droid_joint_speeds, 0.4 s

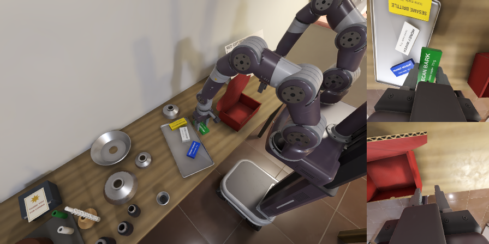R joints 6 18 31 121 0 11 -6, 333 -218 149, 0 0 -100, -1 -100 0, 36. L joints 7 32 35 92 -1 21 -20, 433 232 105, 0 1 -100, -24 -97 -1, 44. Torso joints 779. Base. Camera 111 680 844, 44 -42 -79, -70 -71 -1

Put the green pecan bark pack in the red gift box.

[0.00, 0.00, 0.00, 0.00, 0.00, 0.00, 0.00, 0.62, -0.79, -0.35, 0.15, 0.43, -0.03, -0.23, 1.15, 0.57, 0.000, 0.000, 0.000, 0.000]
